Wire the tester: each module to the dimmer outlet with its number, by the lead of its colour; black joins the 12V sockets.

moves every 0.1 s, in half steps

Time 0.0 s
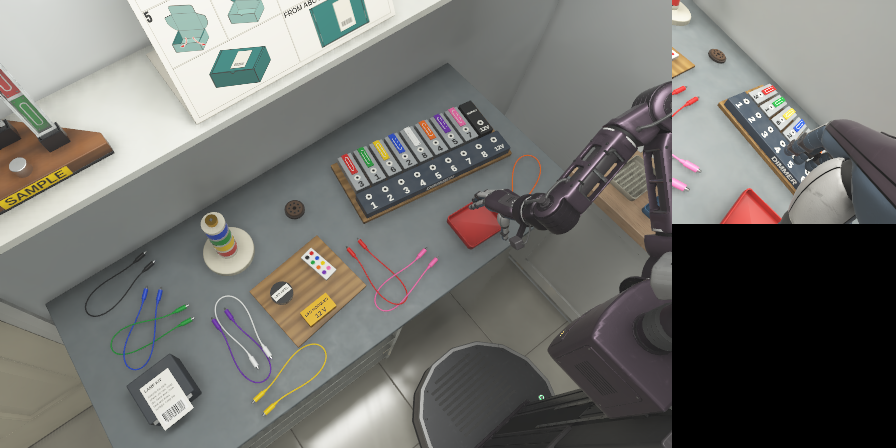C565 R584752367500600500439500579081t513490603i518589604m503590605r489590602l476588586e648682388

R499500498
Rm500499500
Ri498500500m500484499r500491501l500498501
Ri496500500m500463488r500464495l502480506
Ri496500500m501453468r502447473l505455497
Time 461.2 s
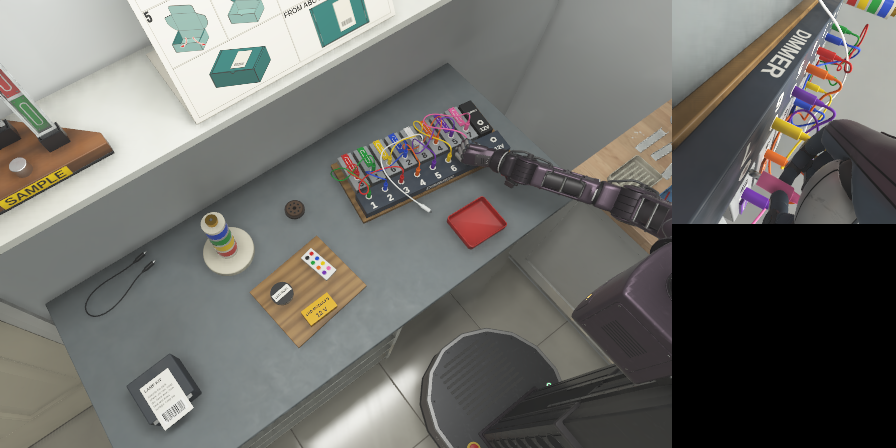C565 R589796448482537591402500480000t515529590i515547592m506538553r492536547l481535543e675764381

R499506498
R499504498
hold
hold
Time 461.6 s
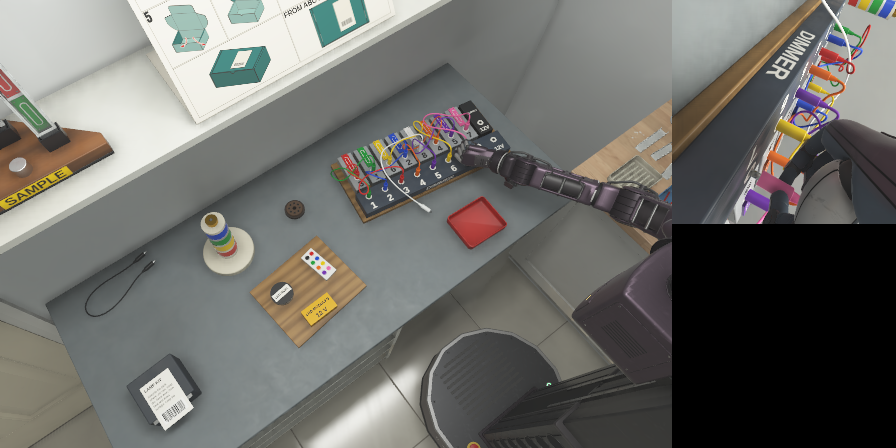C565 R589797448482537591402500480000t515529590i515547592m506538553r492536547l481535543e675764380

R502506496
R504510495
R504514495
R503516498
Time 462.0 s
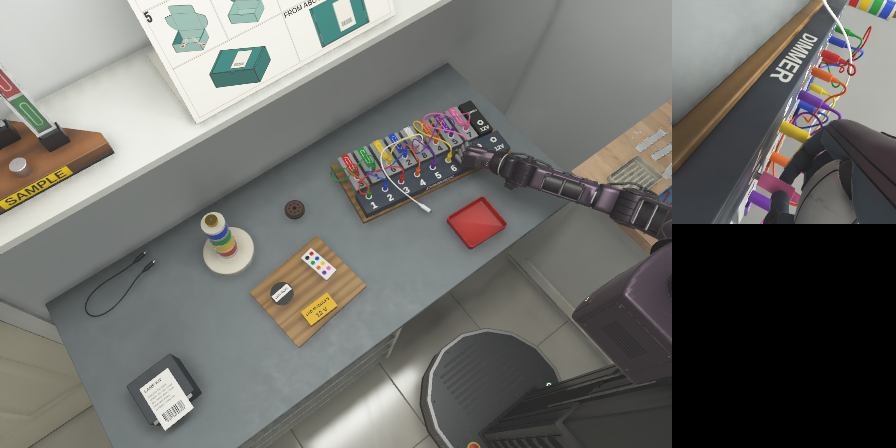C565 R589798448482537591402500480000t515530590i515547592m506538553r492536547l481535543e675765380

R504518500
R504522500i506477480
R505524501
R506522503
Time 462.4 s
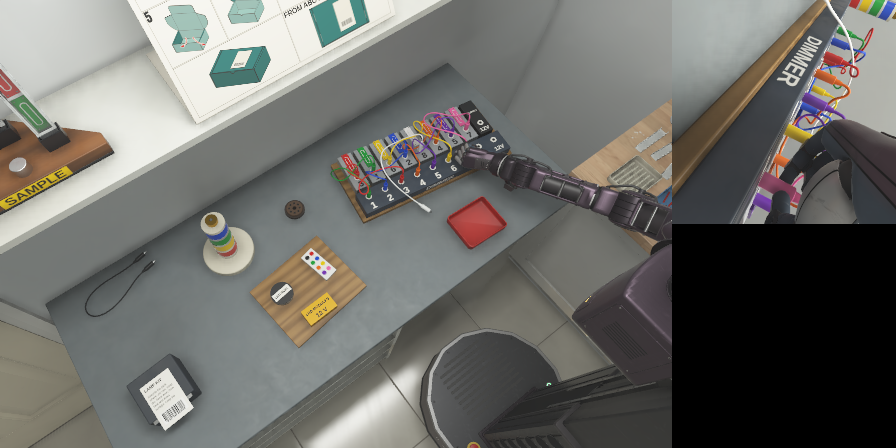C565 R590800448481537591402500480000t514530590i515547592m506538553r492536547l481535543e674765379

hold
hold
R504514502
R503508501t504518489i505481487
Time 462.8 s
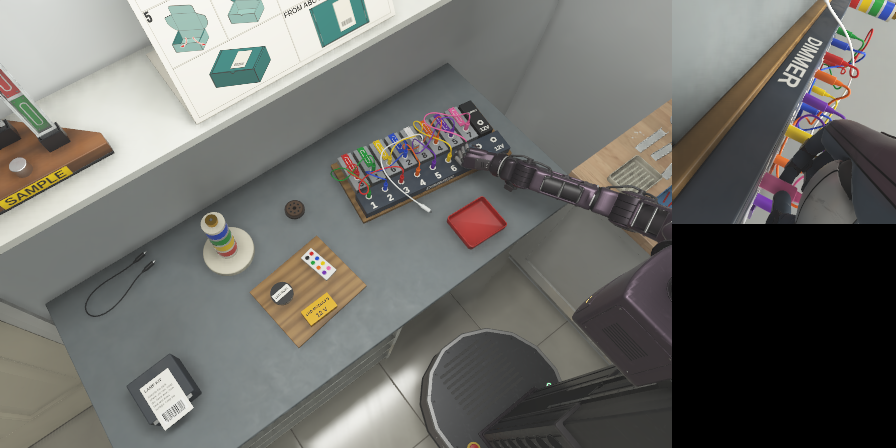C565 R590800448481537591402500480000t513530590i515547592m506538553r492536547l481535543e674765379

R501502502t501507497i501492497
R500498500t500499500i500501500
R499496503t500497500i500503500
R499494503t500495500i500504499
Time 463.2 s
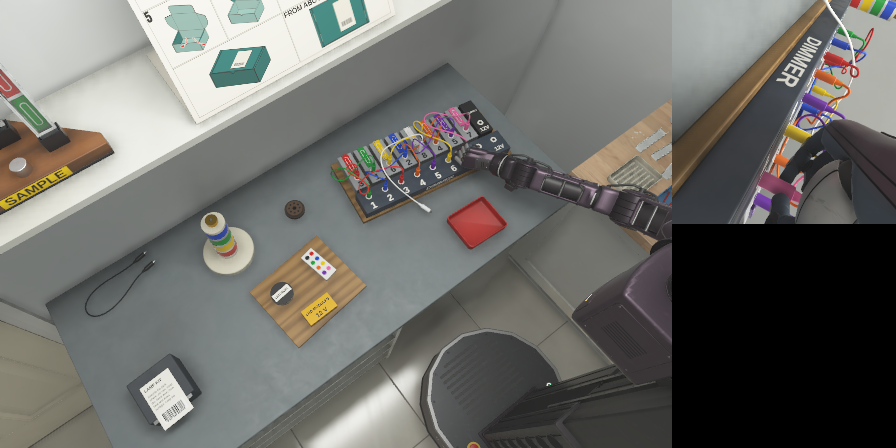C565 R590799448482538591402500480004t514528590i515550592m506538553r492536547l481535543e675765379

R498488501500500500500t500491501i499508499m500499504r500500503l501499503
R499480498t500495500i499508499m500498506r500499503l500499503
R498472497i499504500m500498506r500498506l501498505
R501470497t501501500m500500505r500500503l500500503
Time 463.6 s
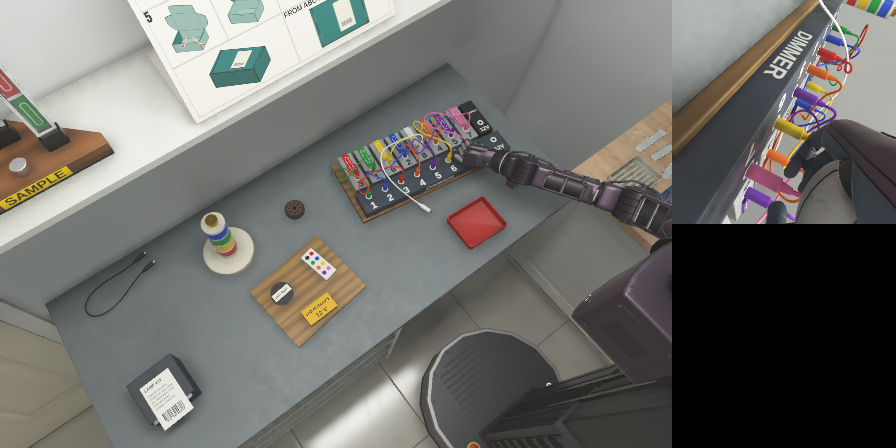C565 R590796448482538591402500480013t514522590i514558591m506536559r492534552l482533547e676764381

R501480497i500498500m500500504r500500503l500500502
Rl500500501
R498498497i500499500r500500502l500500501
hold
Rr500500501l500500501
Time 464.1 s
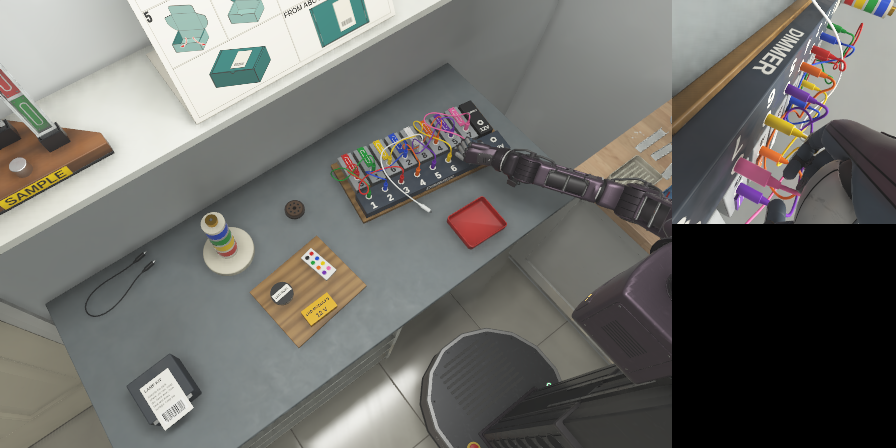C565 R590794448482538591402500480011t515523590i514556592m506536562r492535554l482534549e677763382

R499494491r500499501l501499501
R503484477l501499501
R508466465
R508448458
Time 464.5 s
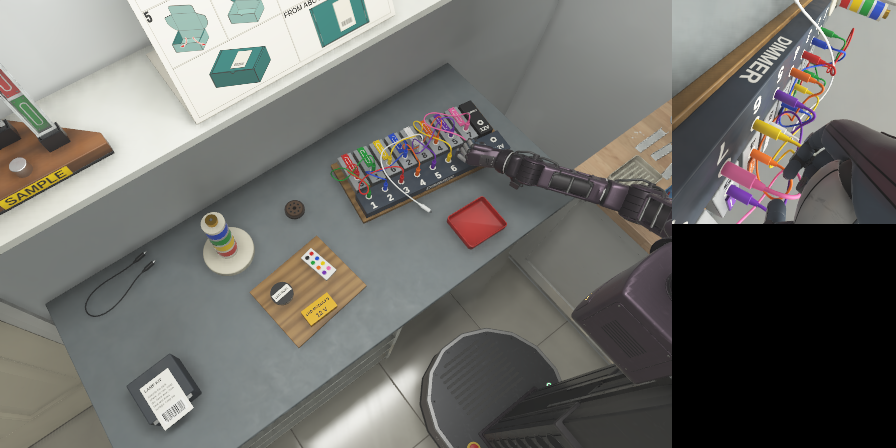C565 R591790444482538591402500480011t515523590i514556592m506536562r492534555l482533550e680763381

R506438466
R502440480
R499430494
R497408499
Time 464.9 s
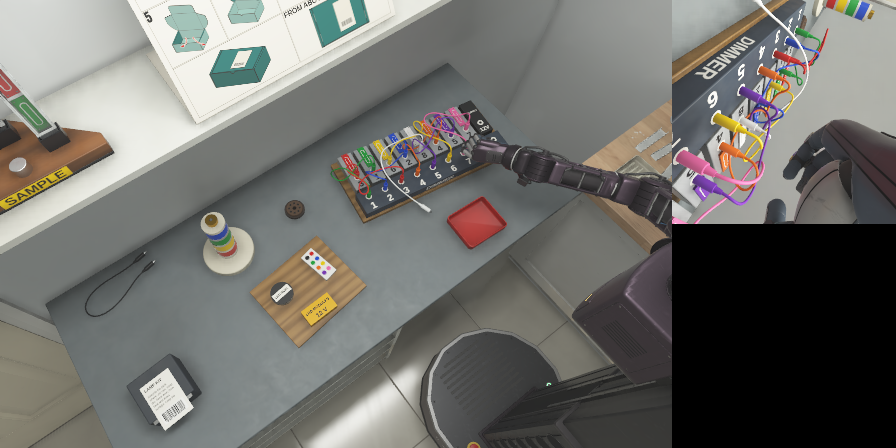C565 R591778441482538591402500480011t515523590i514556592m506536562r492534555l482533550e684759384

R497402499
R499426498
R498460497
hold
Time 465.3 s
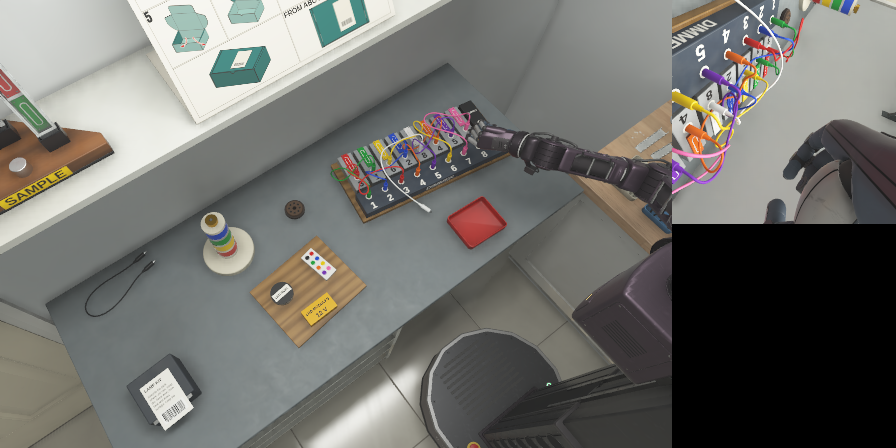C565 R591765441482538591402500480011t515523590i514556592m506536562r492534555l482533550e685753389

hold
R499498498
hold
B500501500
B496508500
B489521500
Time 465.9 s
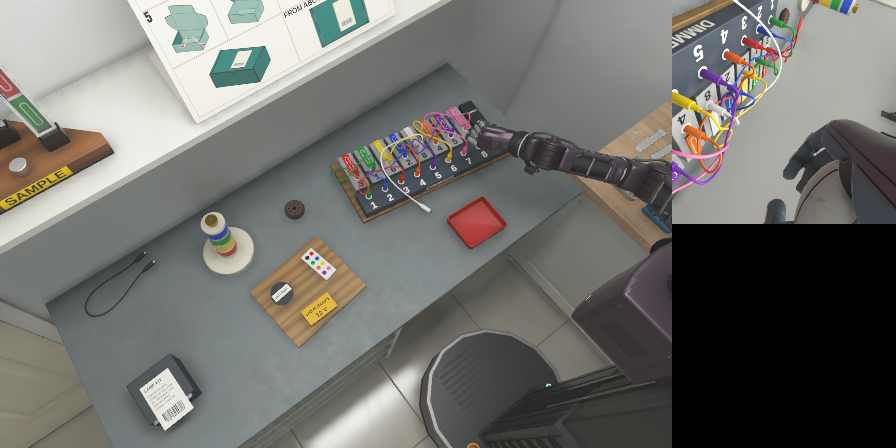C565 R591766440482538591402500480011t515523590i514556592m506536562r492534555l482533550e685752389

B482536501
B477546501
B476548501
B478542500
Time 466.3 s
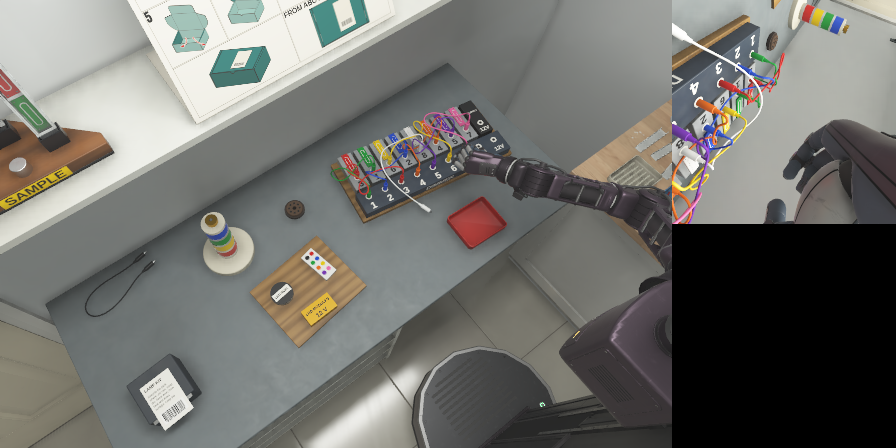C565 R579765420481537591402501480011t515523590i514556592m506536562r492534555l482533550e676753372

B484531500
B492515500
hold
hold
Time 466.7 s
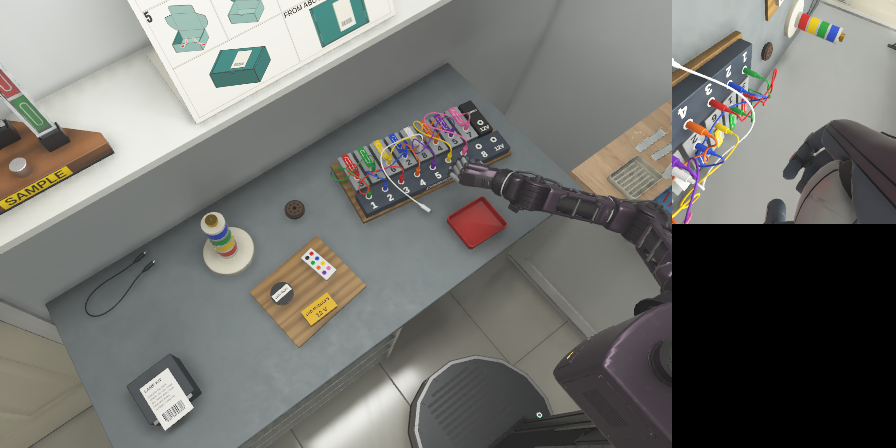C565 R577765415482537591402500480011t515523590i514556592m506536562r492534555l482533550e672752364

hold
hold
hold
hold
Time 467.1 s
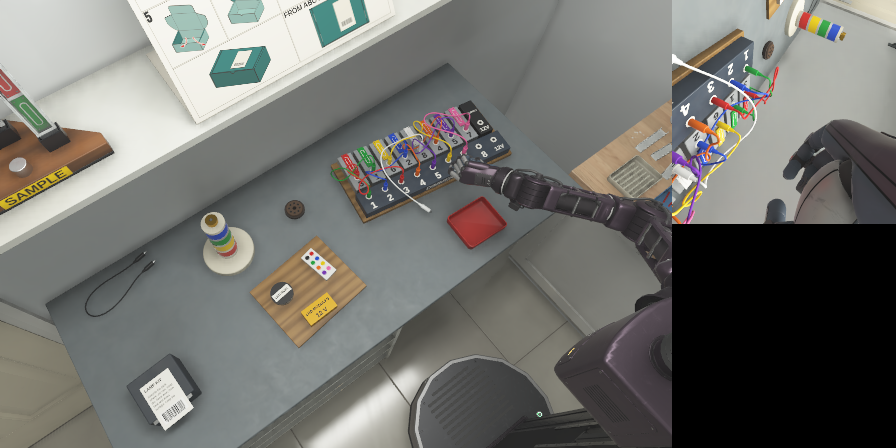C565 R577765415482538591402500480011t515523590i514556592m506536562r492534555l482533550e672753364

hold
hold
R499498498496506500500
R495496496490514499500
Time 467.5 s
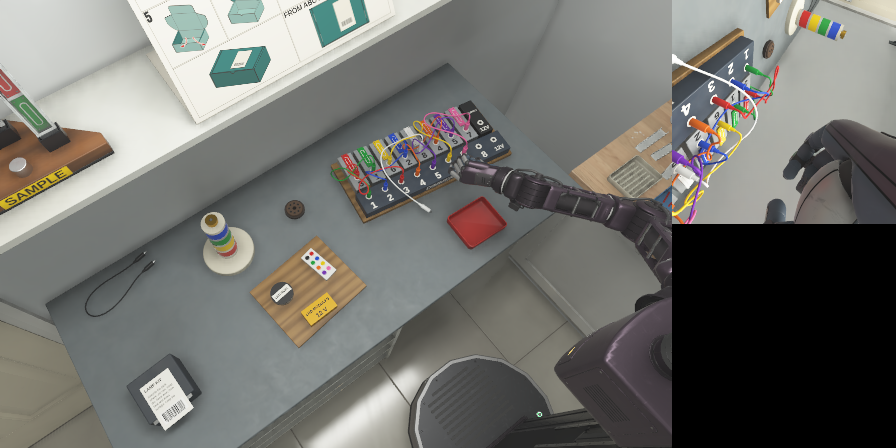C565 R578765415483539591402500482011t515523590i514556592m506536562r492534555l482533550e672753364

R492492493480528498500
R490492494473542497500
R488492495466550501500
R486494496464552502500
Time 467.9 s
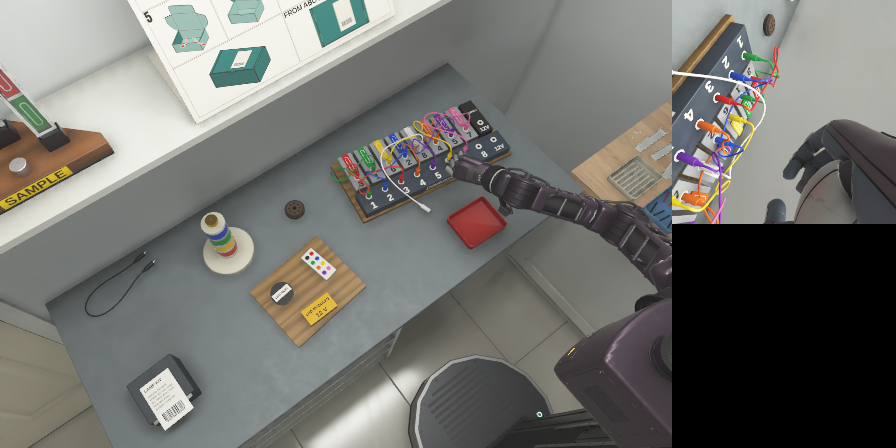C565 R577764415506555583400499508011t515523590i514556592m506536562r492534555l482533550e661756364

R488494495468548505500
R489496493473542504500
R485494490476534507500e466456536
R481492488481526507500e497388583
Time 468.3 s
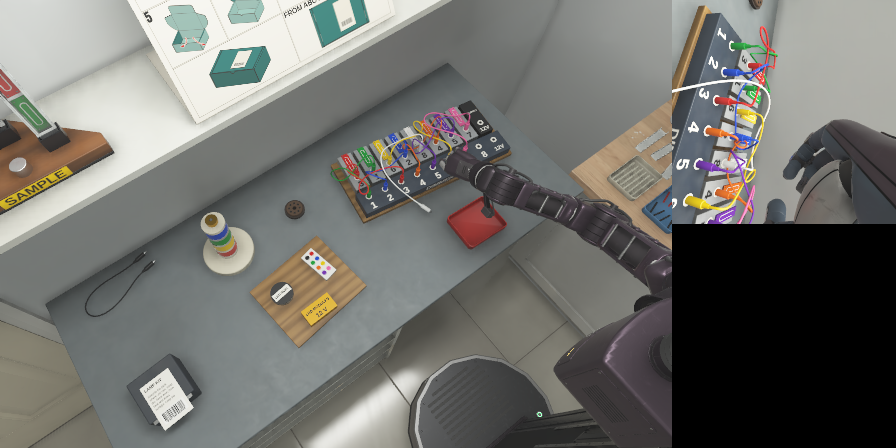C565 R574764413523570568406499534011t515523590i514556592m506536562r492534555l482533550e649756365

R495498496485524506500e515352598
R505506501487524505500e509372571
R504506500487522505500e495404542
R497500495487518505500e486426527
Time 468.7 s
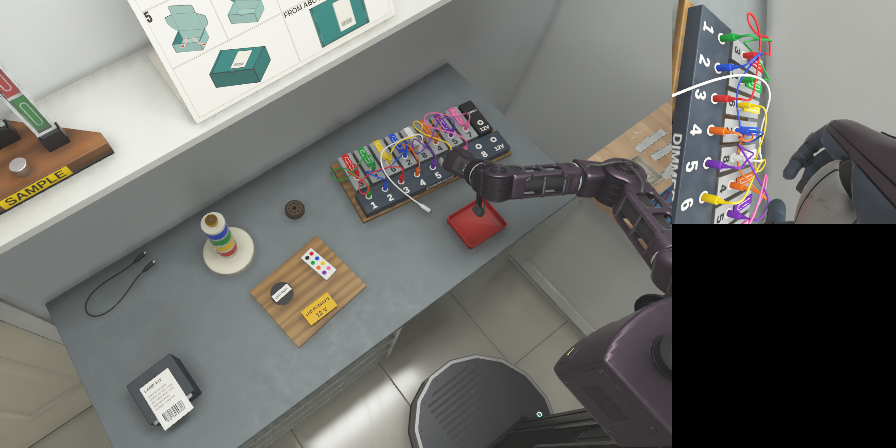C565 R574765413530576558412499547011t515523590i514556592m506536562r492534555l482533550e649732379

R493500492485520506500e480432521
R490504492481530511500e471430517
R488506491474544520500e459428513
R487510489472552523500e457438506
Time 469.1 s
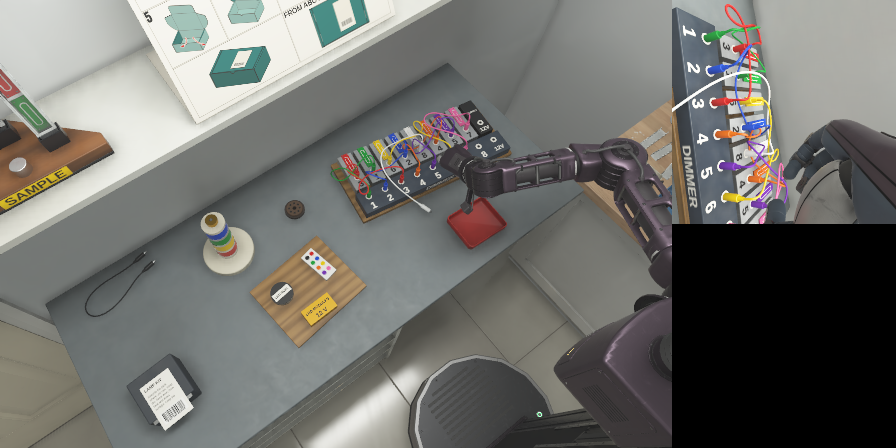C565 R573766411534585540424499565011t515523590i514556592m506536562r492534555l482533550e644719382

R486514487472556528500e459456501
R487520486475556529500e468478498
R487524486479556531500e475486496
R489532485481554532500e475486496
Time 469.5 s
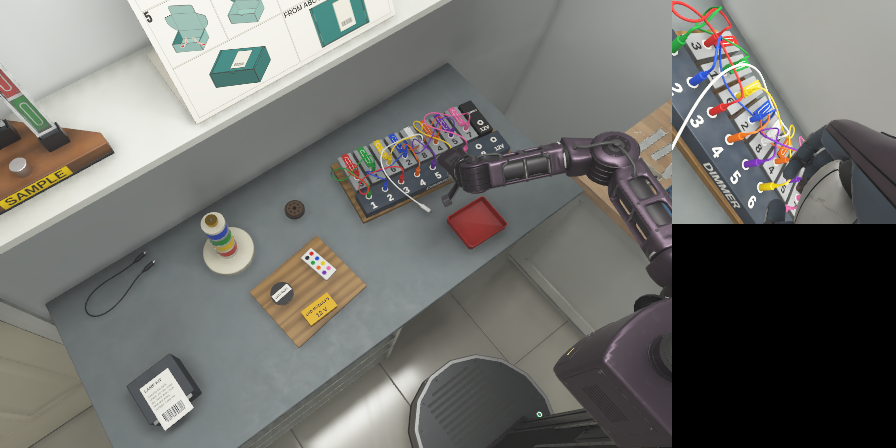C565 R570771408527595515452500588011t515523590i514556592m506536562r492534555l482533550e637713382

R489536485485554534500e475482496
R490542487489554537500e482486497
R492548486492554537500e484492496
R492556486494554538500e478500494
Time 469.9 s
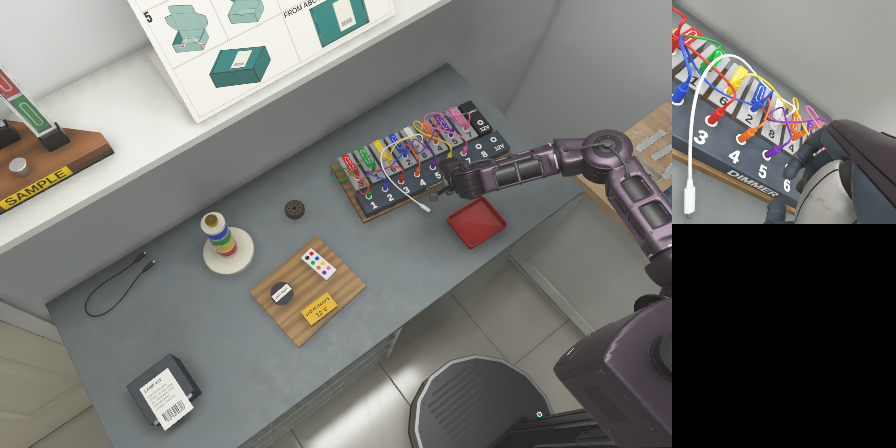C565 R568780406506600502486499599011t515523590i514556592m506536562r492534555l482533550e633711381

R495562487497556539500e477514493
R495572487502556538500e482540490
R497576488504554539500e486560487
R499584487508552537500
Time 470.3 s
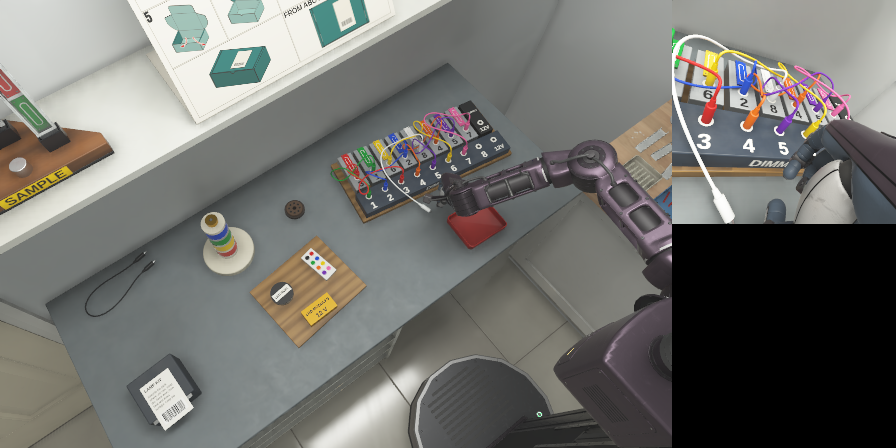C565 R567793404482598504521499598011t515523590i514556592m506536562r492534555l482533550e629717380

R501580490509550534500
R499564491508540525500
R499544494506526518500
R500522496505514509500
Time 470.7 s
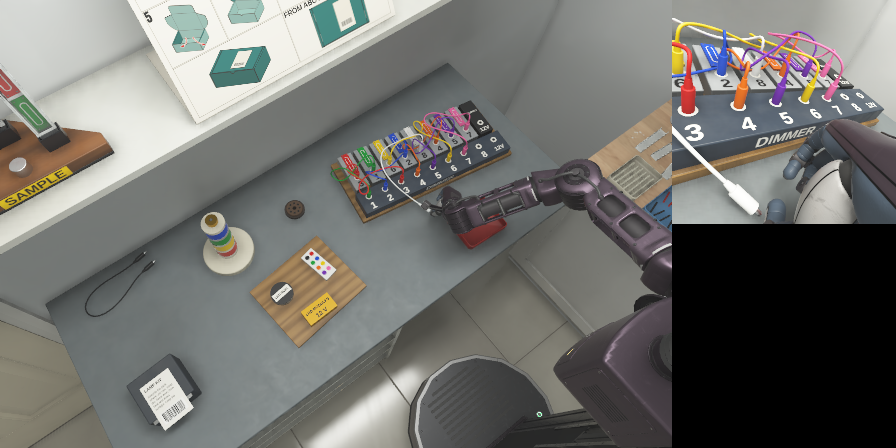C565 R566805404470594514543501590011t515523590i514556592m506536562r492534555l482533550e627729376

hold
hold
hold
R484510505502500503500
R471520510505502509500
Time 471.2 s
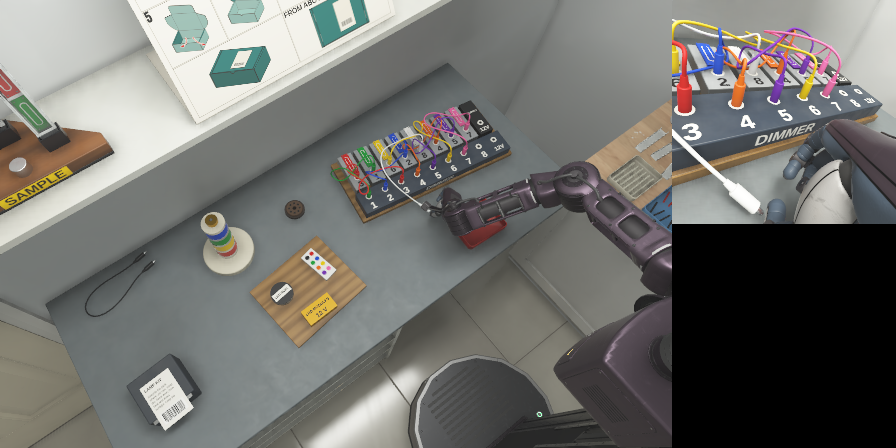C565 R566805404468594516545500589011t515523590i514556592m506536562r492534555l482533550e627730375

R461534513506502510500
R463538512506502510500
R476536507
R489526502502500503500
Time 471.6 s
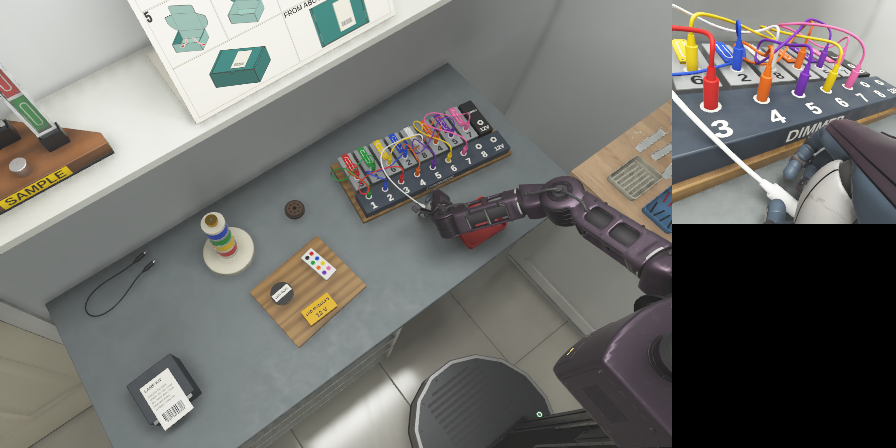C565 R559812407463591519546500589011t515523590i514556592m506536562r492534555l482533550e621737369

R499512498501500502500
hold
hold
hold
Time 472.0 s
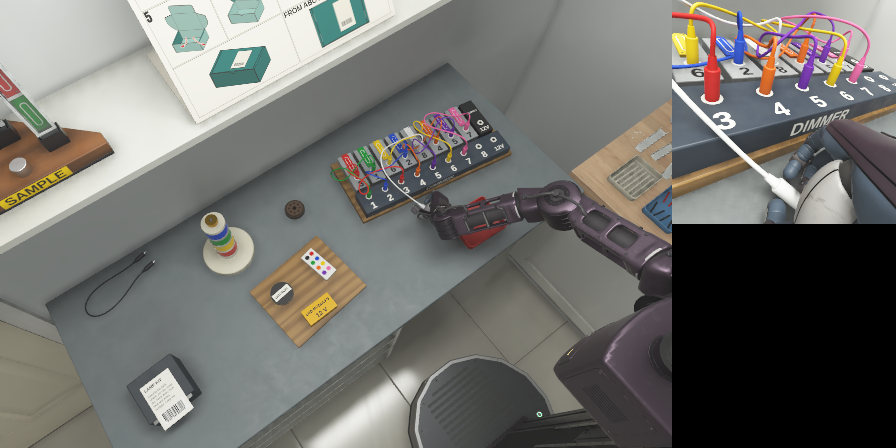C565 R559814407463591519546500589011t515523590i514556592m506536562r492534555l482533550e620738368

Rt500505500i501495500
hold
Ri501495500
Ri500495500
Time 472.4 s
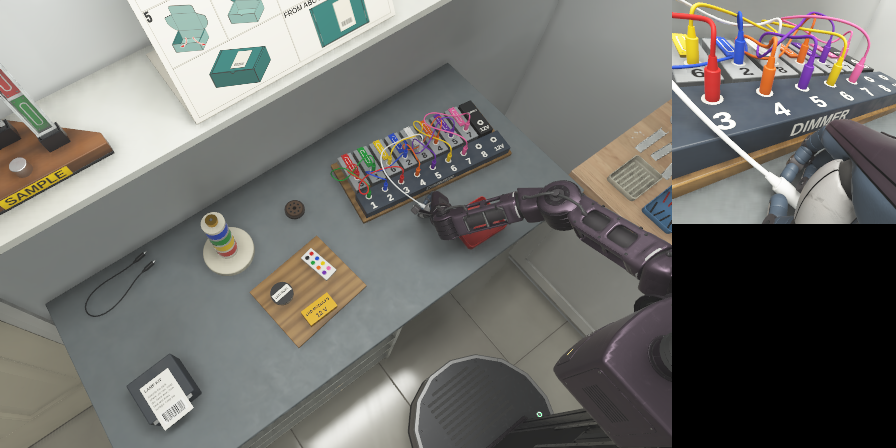C565 R559814407463591519546500589005t515527590i515552592m506536562r492534555l482533550e620738368

Rt500501500i500495500
Rt500497500i500499500
Rt500500499i500498499
Rt501504497i501496497m500500498r500500498l500500498
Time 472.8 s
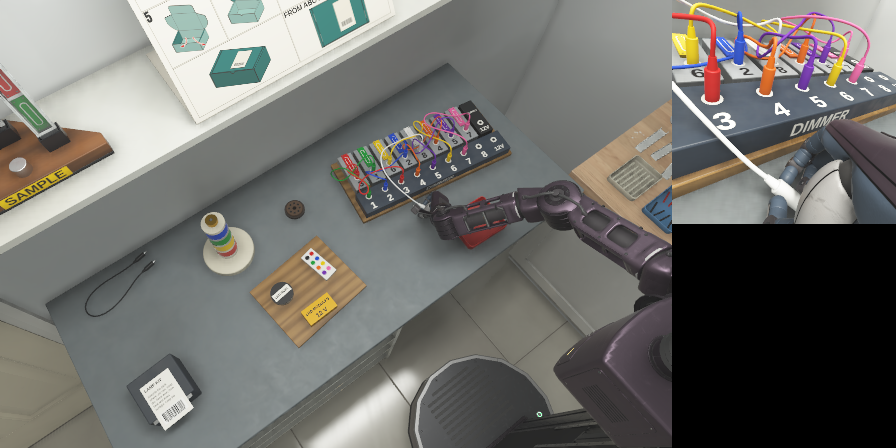C565 R559814407463591519546500589004t514526590i515549592m506536562r492534555l482533550e620738368

Rt500506497i501494496m500500497
Ri501495497r500500497l501500498
Rt500506499i501494498m500500497l501500498
Rr500500498
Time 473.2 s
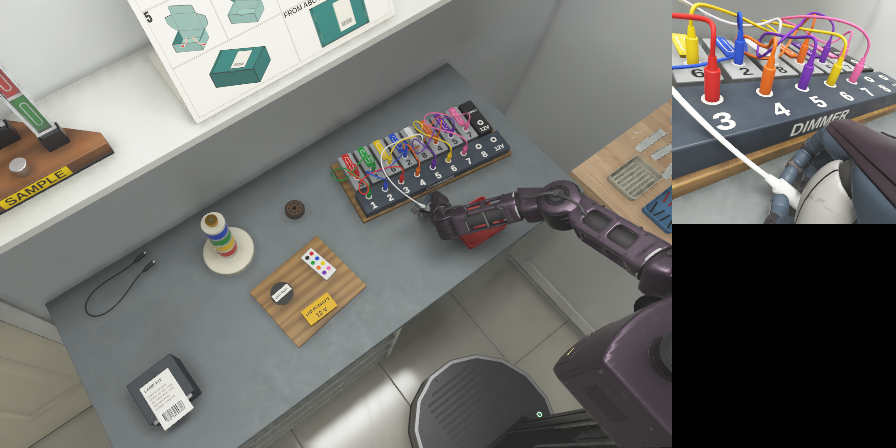C565 R559814407463591519546500589002t514528590i516547591m506536558r492534552l483533547e620738368

Rt501506498m500500497r500500498l500500498
R499492498i501494497r500500498l500500498
R499486498
R499482498m500500497r500500498l500501498
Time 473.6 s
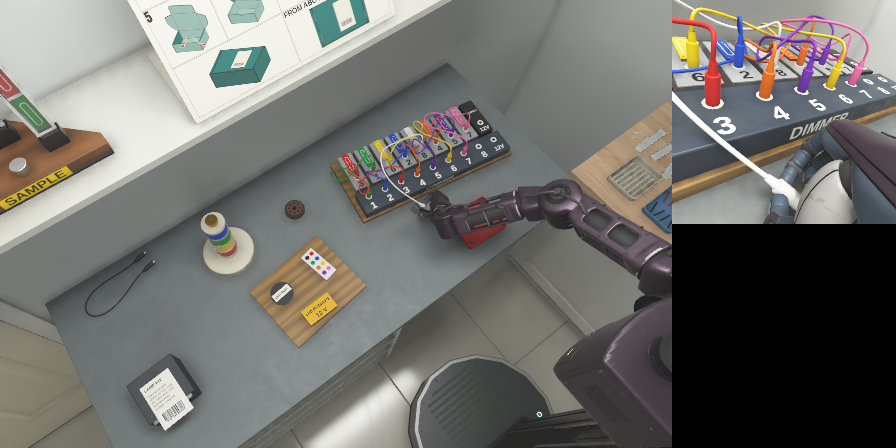C565 R559813407463591519546500589002t514528590i515547591m506536556r492534550l483533545e621737369

R500486496
hold
Rm500501499r499501499l500501499
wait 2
R501482497t502513494i503488493m500501501r500501500
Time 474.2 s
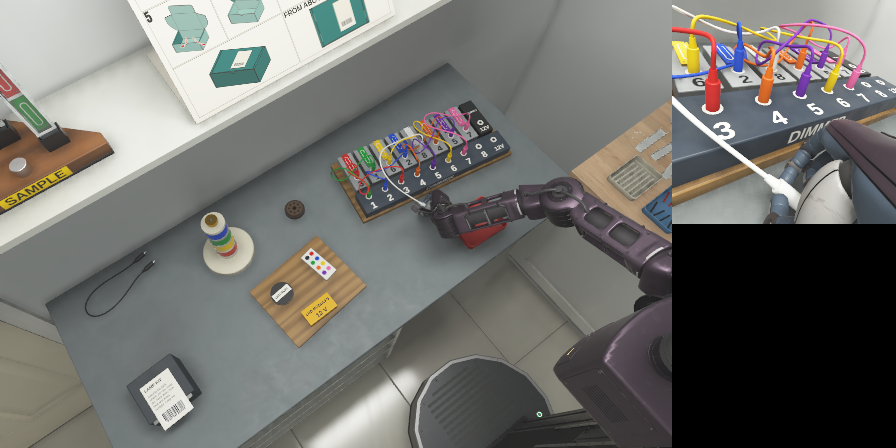C565 R559812407463591519546500589002t514528590i515547591m506537553r491534548l482534543e621737370

R501460497500498500500t503521487i504481486l500500501
R503422498500492500500t504524484i505479483
R508394498499484498500t504524483i505478482m500500499r500501499l500501500e541426546
R516382495500470496500t504524484
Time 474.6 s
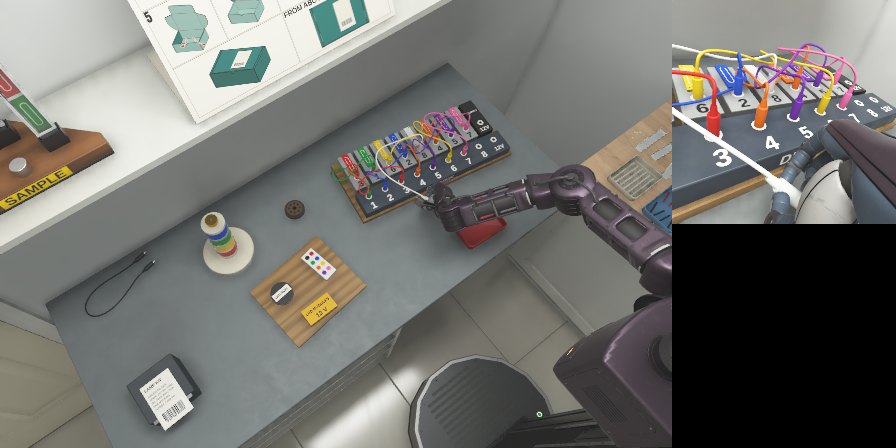C565 R559800407462591517542500591000t514529589i516547591m506538554r492535548l482535544e626729375

R522392494499456494500t504523485i505478482
R527414491498444492500
R530434492497438490500e581436527
R532452491498436489500e578444519
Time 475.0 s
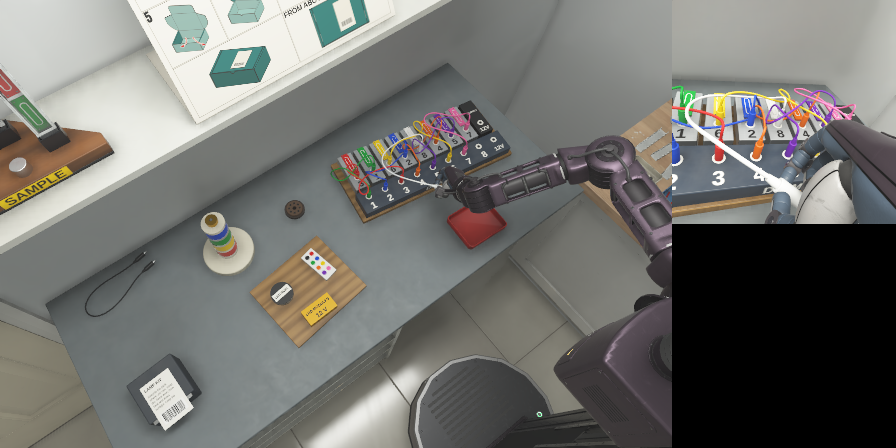C565 R564783406463593504511500599000t514530589i516547591m506538553r492536547l482535543e640715382

R529462490499436491500e570450512
R529472490502434492500e567460507
R529474490502434492500e560458504
R529480490504436491500e549462501
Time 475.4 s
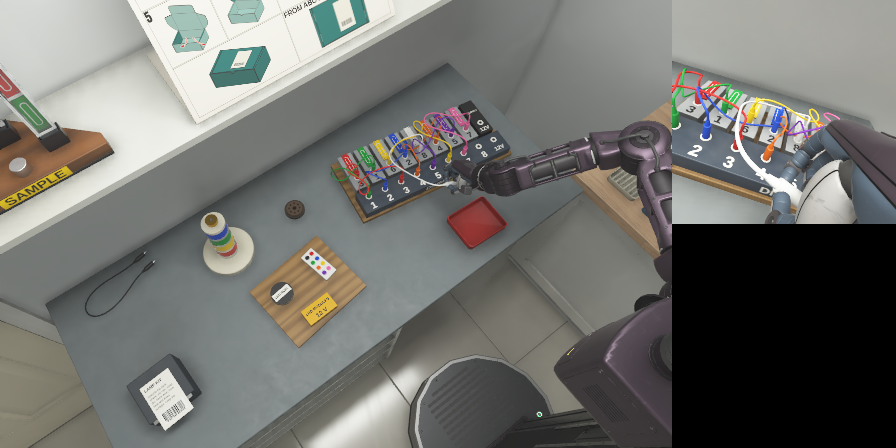C565 R570777404470595490469500595000t514530589i516547591m506538553r492536547l482535543e652707384

R529484490504436491500
R529488490505436493500
R531494489505434493500e529476497
R528496488506436494500e526484497
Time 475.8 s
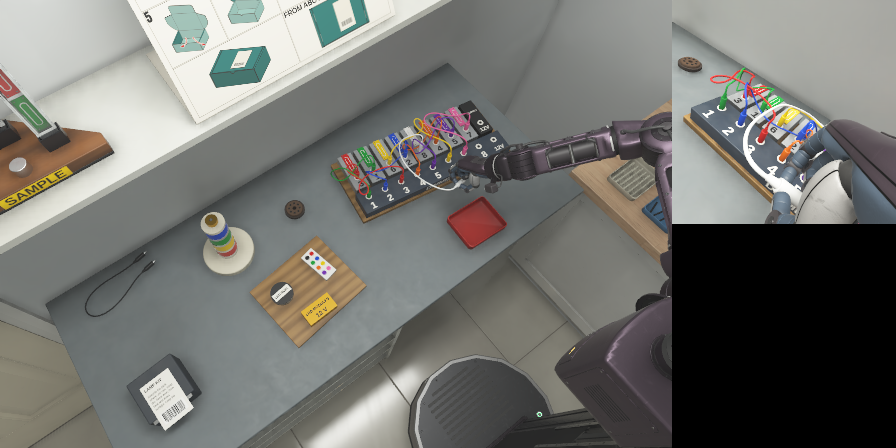C565 R576775402480596482433500574000t514530589i516547591m506538553r492536547l482535543e659700384

R526500489506442494500e520496498
R518500492505454497500e515498498
R512502493503468498500e509504499
Re509510499
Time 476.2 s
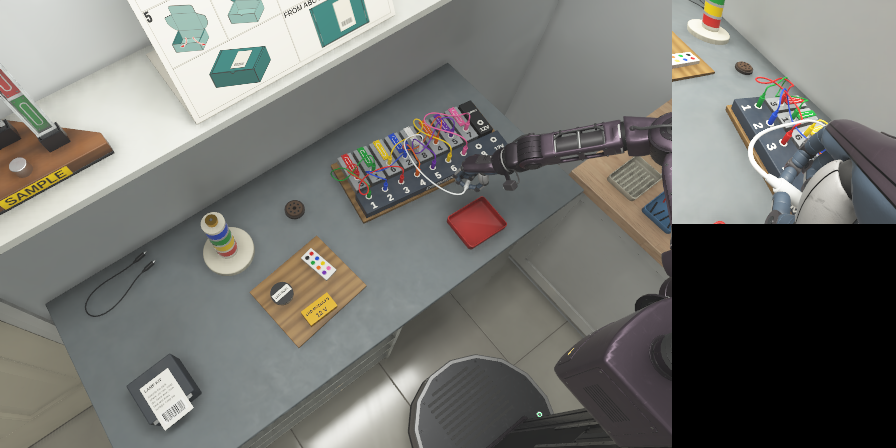C565 R580775401488597481414500550000t514530589i516547591m506538553r492536547l482535543e662700383

R501500495
hold
hold
hold
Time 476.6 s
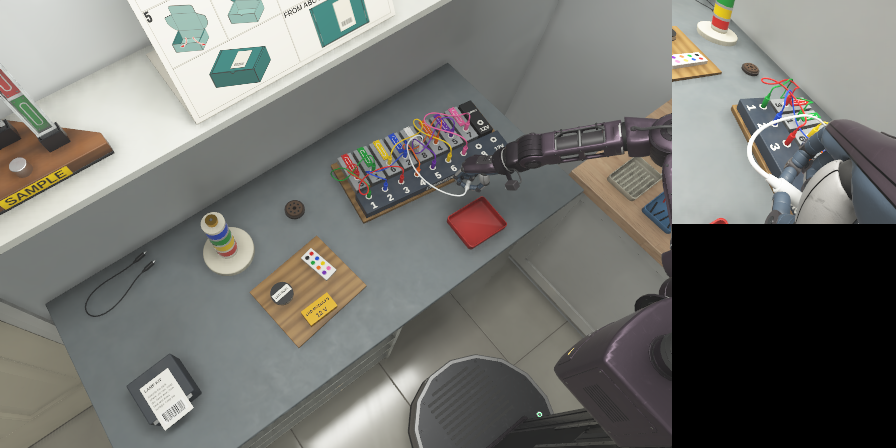C565 R581775401489597481412500548000t514530589i516547591m506538553r492536547l482535543e663701383

hold
hold
hold
B503502505
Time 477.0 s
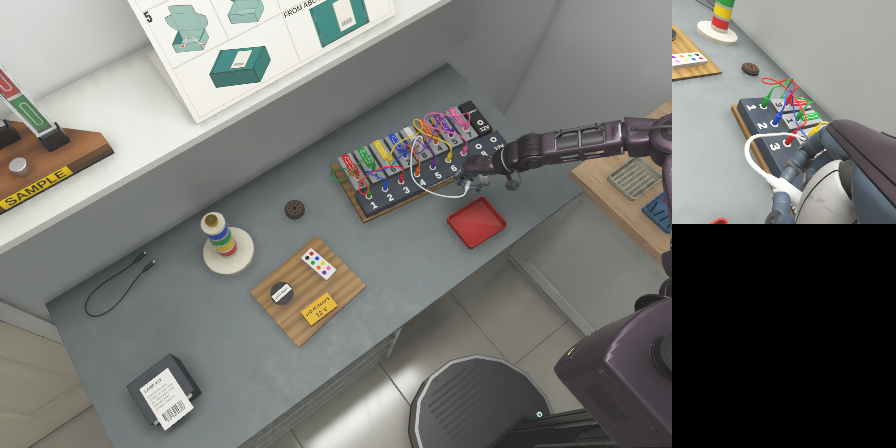C565 R581775401489597481412500548000t514530589i516547591m506538553r492536547l482535543e663701383

B512507518
B524514537
B535522553
R483506503501498497500 B541526563
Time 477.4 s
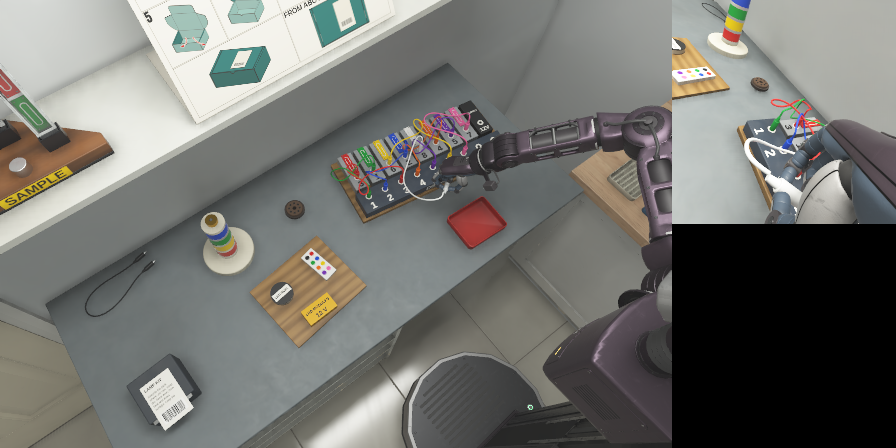C565 R561774399490597480408499540000t514530589i516547591m506538553r492536547l482535543e643701390

B541527564
Rt506523484 B536523557
B528518543
B516509524
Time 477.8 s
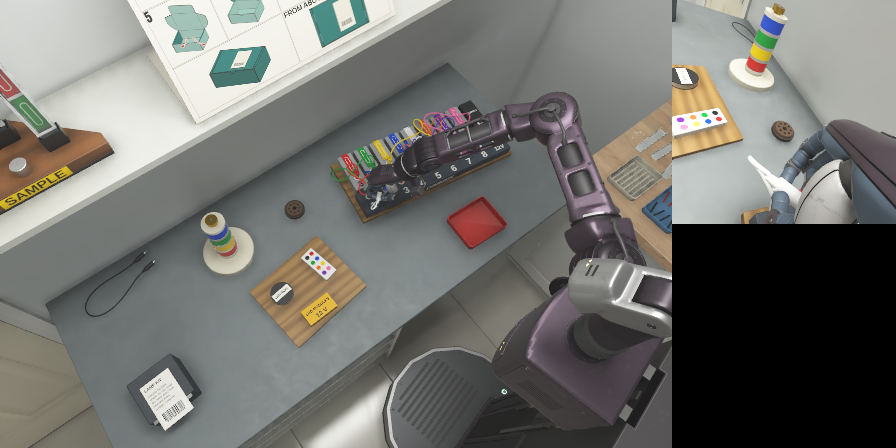C565 R522776393495598479403501524000t515530589i516547591m506538553r492536547l482535543e607700396

hold
hold
hold
R498500497
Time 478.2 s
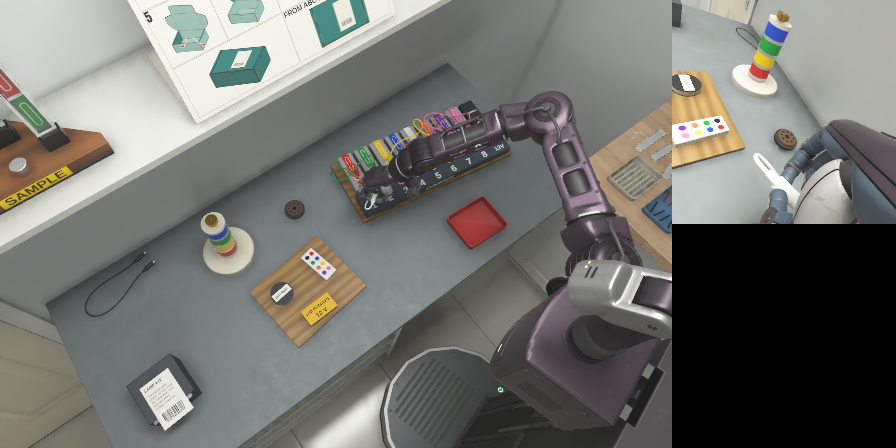C565 R522775392495598479403500523000t517530589i516547591m506538553r492536547l482535543e604700397

hold
hold
hold
hold
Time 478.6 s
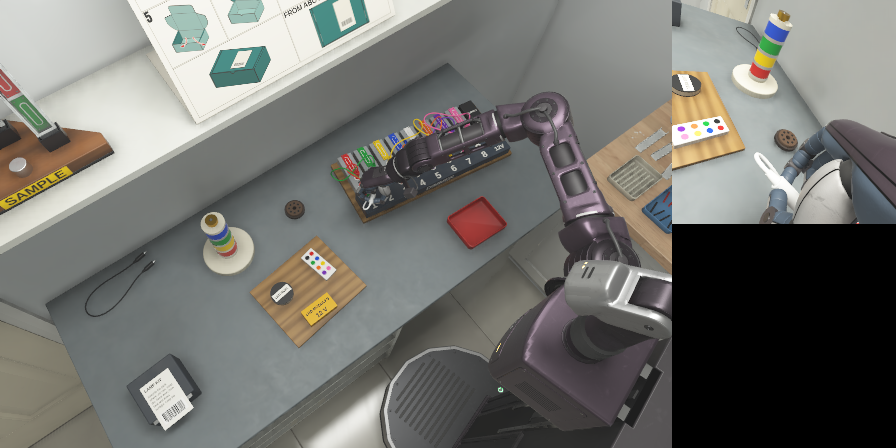C565 R520775392495598479403500523000t517530589i516547591m506538553r492536547l482535543e604701397

hold
hold
Rt502523485
R501498497500498500500
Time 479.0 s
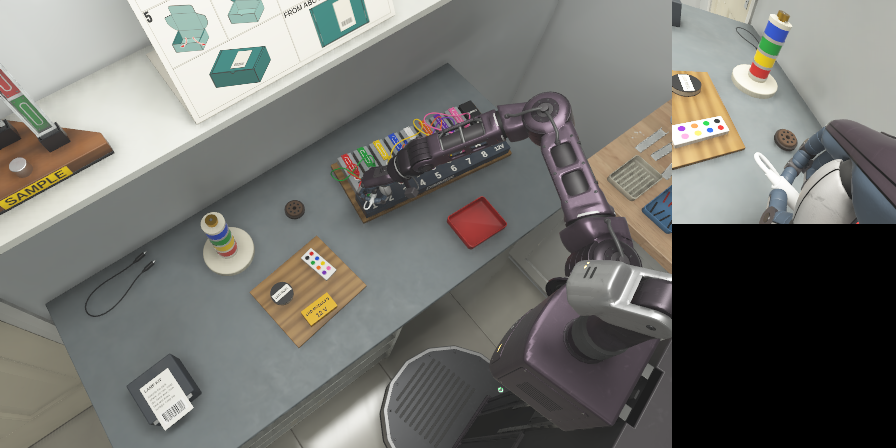C565 R520775392495598479403500523000t517530589i516547591m506538553r492536547l482535543e604701397

R505496497502492499500
R513496495503484501500
R524494493504468500500
R533496492507454500500
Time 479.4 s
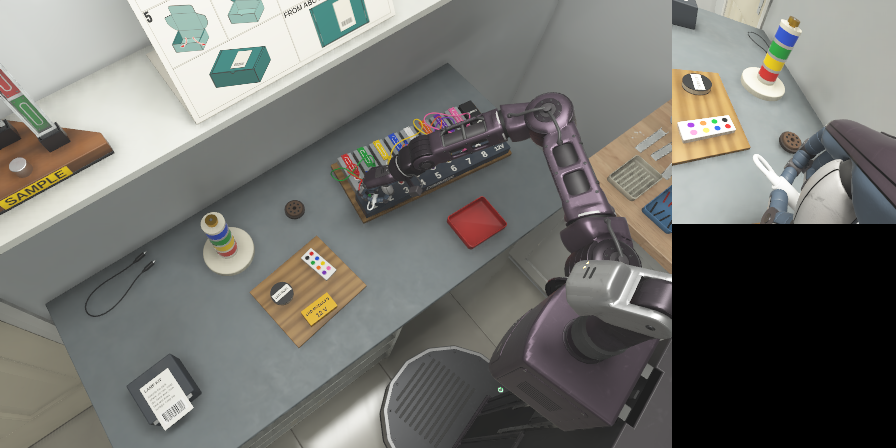C565 R523775392497598480401500513000t516530589i516547591m506538553r492536547l482535543e606702397

R537498492507442500500
R541502490508438502500
R542506492508436502500
R542510492511436503500
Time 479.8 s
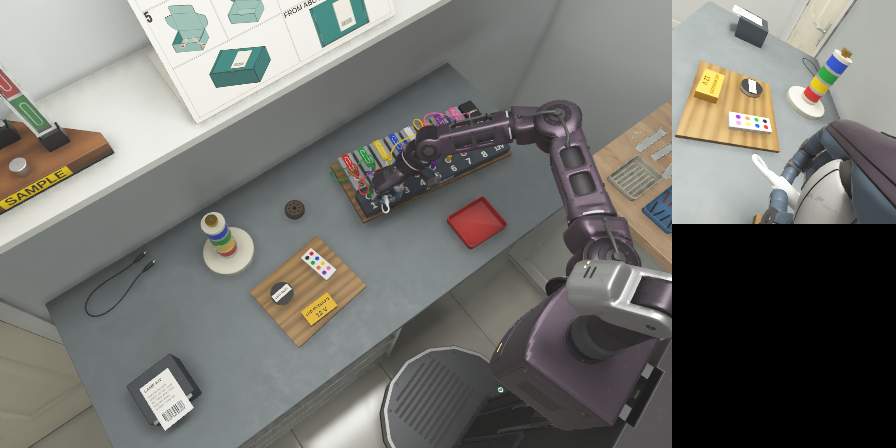C565 R530775391503599485403499475000t516530589i516547591m506538553r492536547l482535543e612709397

R543514491509436504500e511520498
R543518491509436504500e502518499
R543522491507436505500e497516499
R543530491507436505500
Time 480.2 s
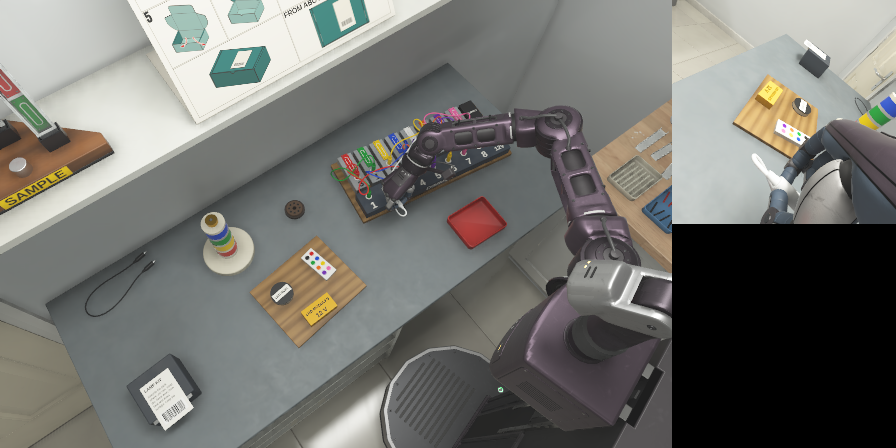C565 R538778390505600492421499439000t516530589i516547591m506538553r492536547l482535543e613712397

R543538491506436506500
R542546492506436506500
R542564492506438506500
R538582494506444506500
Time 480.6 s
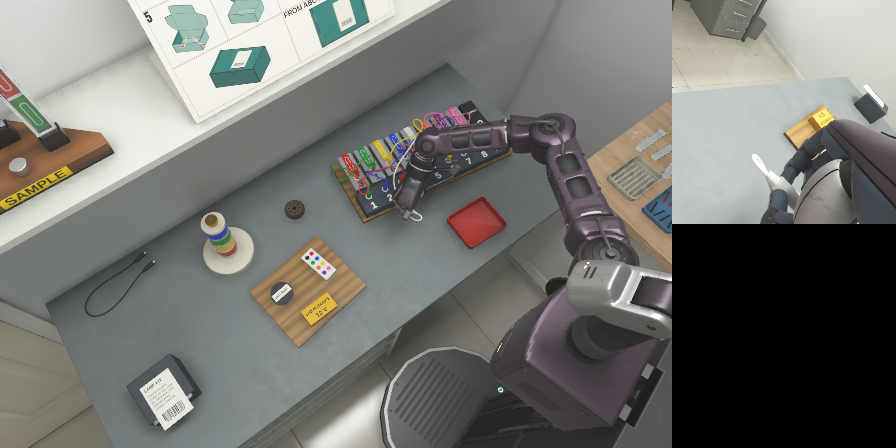C565 R546787389503600498453499412000t516530589i516547591m506538553r492536547l482535543e612718396

R532602495503456505500e476548486
R523614496503468505500e467558482
R511606496502482503500e465558479
R504588495e467552480
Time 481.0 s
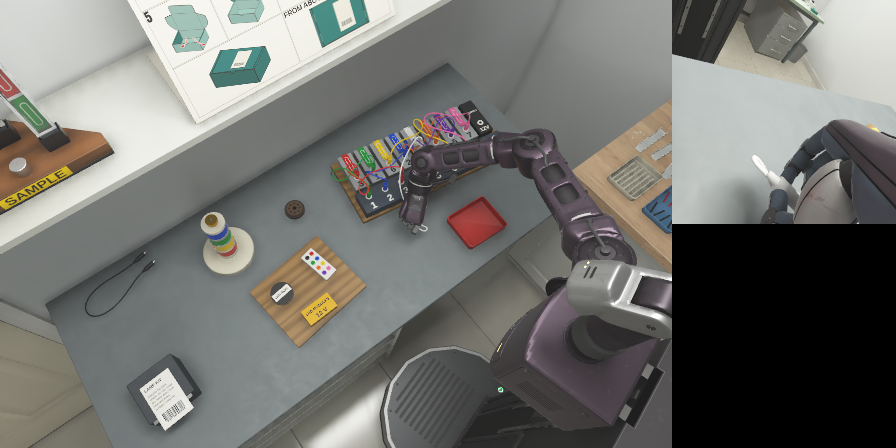C565 R551807389500600499474499403000t516530589i516547591m506538553r492536547l482535543e606728393

R501558497e478536485
R501534497t502523486i506477481
hold
hold
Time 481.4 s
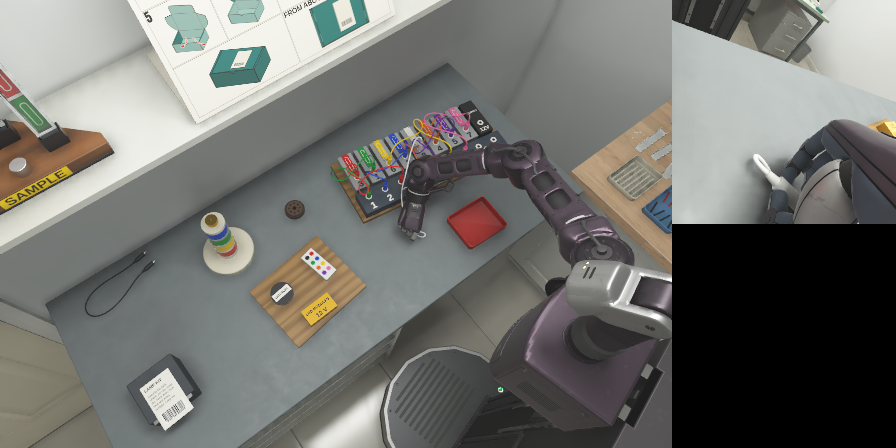C565 R551816389500600500474500403000t516530590i516547591m506538553r492536547l482535543e603733391

hold
Rt501517490i504482487
Rt500505498i501494497
Rt500499500i500501500
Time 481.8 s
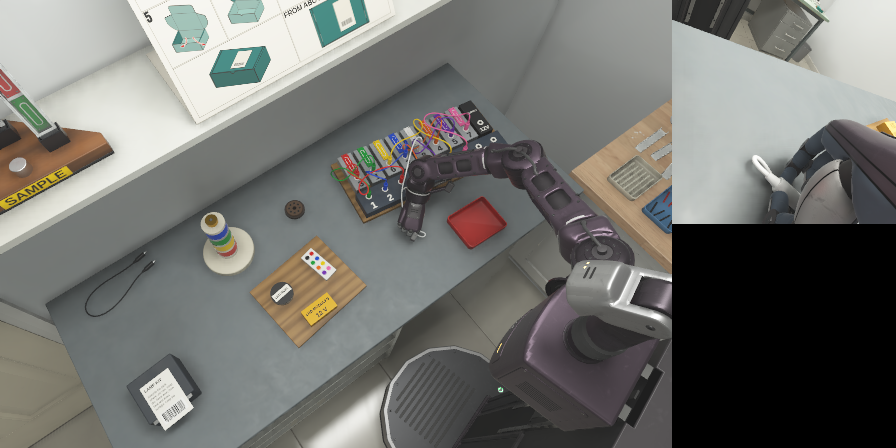C565 R551815389500600500474500403000t515529590i516547591m506538553r492536547l482535543e603733391

Rt501497500i500503500
Rt500495499i499506499
Rt499493500i499509499m500499504r500499504l500499501
Ri499507500m500498506r500499503l501498503
